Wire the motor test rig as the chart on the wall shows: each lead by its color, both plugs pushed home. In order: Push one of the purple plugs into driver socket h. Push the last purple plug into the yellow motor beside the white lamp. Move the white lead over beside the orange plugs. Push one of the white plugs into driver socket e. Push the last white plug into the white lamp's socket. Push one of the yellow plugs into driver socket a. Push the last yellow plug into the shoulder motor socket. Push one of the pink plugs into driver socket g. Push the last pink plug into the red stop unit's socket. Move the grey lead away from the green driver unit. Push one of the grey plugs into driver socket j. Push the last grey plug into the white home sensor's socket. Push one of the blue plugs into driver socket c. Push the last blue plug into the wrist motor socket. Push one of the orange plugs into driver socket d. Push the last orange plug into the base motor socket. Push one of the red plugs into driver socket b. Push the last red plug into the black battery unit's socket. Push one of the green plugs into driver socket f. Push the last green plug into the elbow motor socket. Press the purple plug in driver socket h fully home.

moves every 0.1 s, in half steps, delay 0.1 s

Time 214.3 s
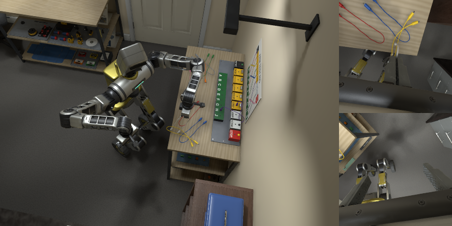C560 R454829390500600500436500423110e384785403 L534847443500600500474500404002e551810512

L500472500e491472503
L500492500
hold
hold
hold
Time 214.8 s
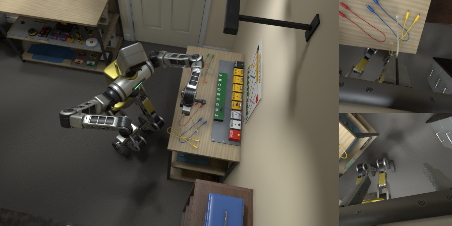C560 R454829390500600500436500423110e384785403 L534842444500600500473500404002e549803512

hold
hold
hold
hold
hold
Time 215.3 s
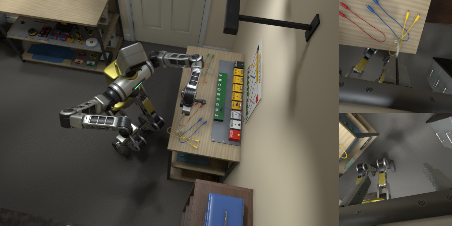C560 R454829390500600500436500423110e384785403 L534842444500600500474500404002e549803512

hold
hold
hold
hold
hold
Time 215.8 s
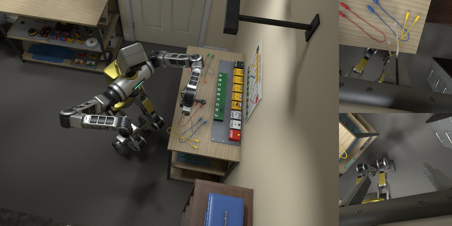C560 R454829390500600500436500423110e384785403 L535842444500600500474500404002e549803512

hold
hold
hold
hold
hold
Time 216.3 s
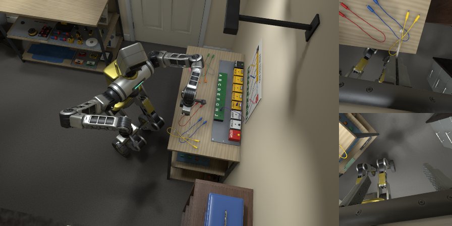C560 R454829390500600500436500423110e384785403 L534842444500600500474500404002e549803512

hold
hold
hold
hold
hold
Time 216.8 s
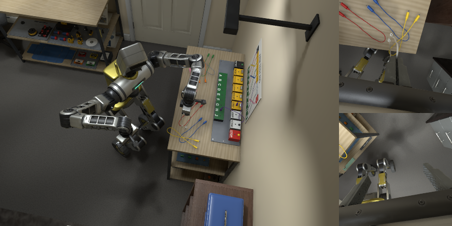C560 R454829390500600500436500423110e384785403 L534842444500600500474500404002e549803512

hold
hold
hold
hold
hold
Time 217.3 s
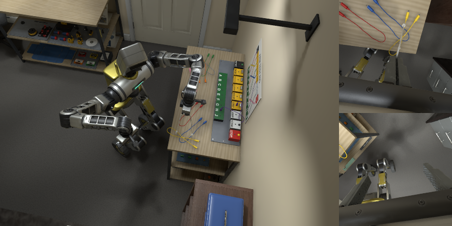C560 R454829390500600500436500423110e384785403 L534842443500600500474500404002e549803512

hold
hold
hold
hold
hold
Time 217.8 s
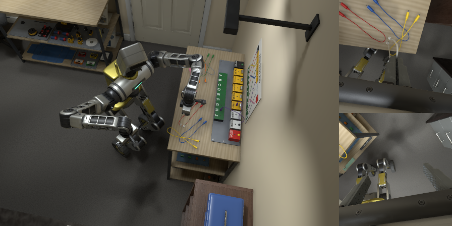C560 R454829390500600500436500423110e384785403 L534842444500600500474500404002e549803512

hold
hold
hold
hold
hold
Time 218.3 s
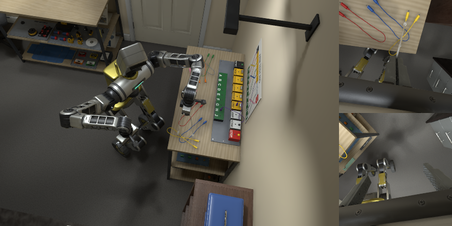C560 R454829390500600500436500423110e384785403 L534842443500600500474500404002e549803512

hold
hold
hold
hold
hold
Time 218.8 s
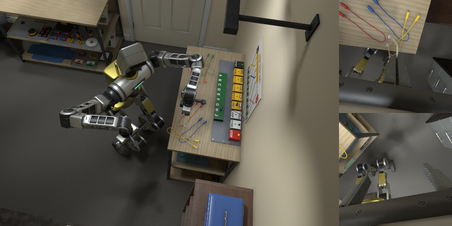C560 R454829390500600500436500423110e384785403 L534842444500600500474500404002e549803512

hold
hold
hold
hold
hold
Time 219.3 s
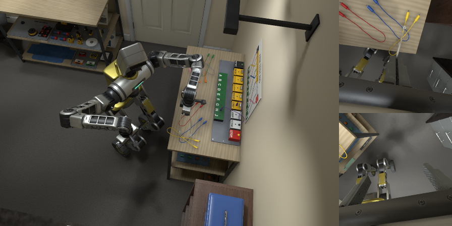C560 R454829390500600500436500423110e384785403 L534842444500600500474500404002e549803512

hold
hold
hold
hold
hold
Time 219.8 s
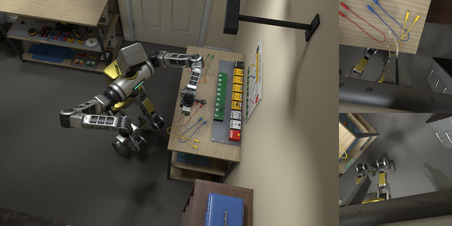C560 R454829390500600500436500423110e384785403 L534842444500600500474500404002e549803512

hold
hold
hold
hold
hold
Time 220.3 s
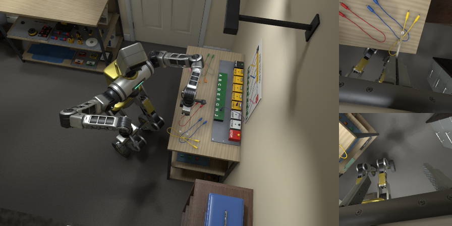C560 R454829390500600500436500423110e384785403 L534842444500600500474500404002e549803512

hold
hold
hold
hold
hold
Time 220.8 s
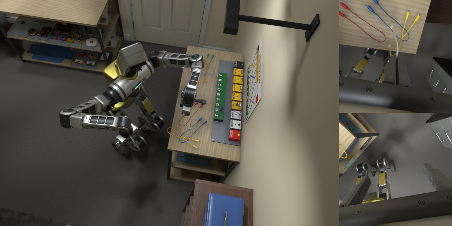C560 R454829390500600500436500423110e384785403 L534842444500600500474500404002e549803512

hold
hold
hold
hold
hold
